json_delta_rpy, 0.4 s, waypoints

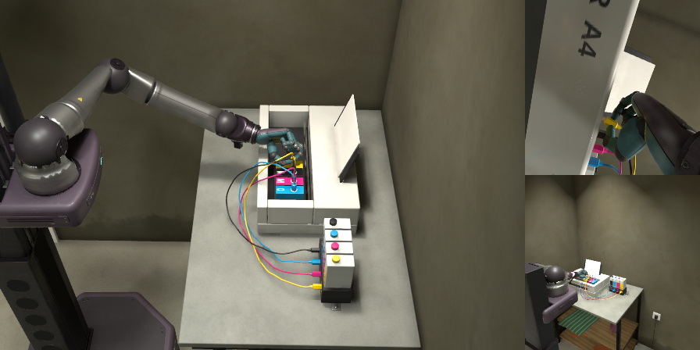R 671 240 152, 56 -75 -35, 83 54 14, 2, tips 19 34 106, 19 56 108, 6 45 62, -10 43 55, -22 42 50. Base. Camera 563 -1030 1448, 1 69 -73, 100 -1 0

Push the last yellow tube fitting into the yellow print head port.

{"arm": {"position": {"x": -0.2, "y": 0.1, "z": -1.0}, "rotation": {"roll": 0.2, "pitch": 0.5, "yaw": 0.0}, "grip": 0.00, "thumb": {"thumb_x": 1.5, "thumb_y": 21.6, "thumb_z": -12.6}, "index": {"index_x": 4.2, "index_y": -20.0, "index_z": -14.2}, "middle": {"middle_x": -0.1, "middle_y": 0.1, "middle_z": -0.5}, "ring": {"ring_x": 0.4, "ring_y": 0.4, "ring_z": -0.8}, "little": {"little_x": 0.7, "little_y": -1.0, "little_z": 0.9}}, "base": {"forward": 0.5, "left": -0.3, "turn_left": 0.0}}
